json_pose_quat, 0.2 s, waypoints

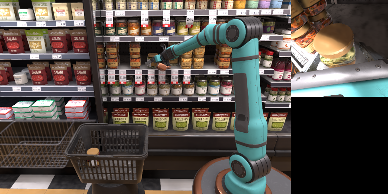R 504 -763 917, 59 -66 -47, -75 -66 -1, 110. Camera 523 729 1328, 2 -90 -43, -100 -2 -1
{"arm": {"position": [0.504, -0.763, 0.917], "rotation": [0.208, 0.782, -0.355, 0.469], "gripper": 0.110}}

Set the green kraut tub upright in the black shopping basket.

{"arm": {"position": [0.506, -0.765, 0.917], "rotation": [0.207, 0.784, -0.360, 0.461]}}
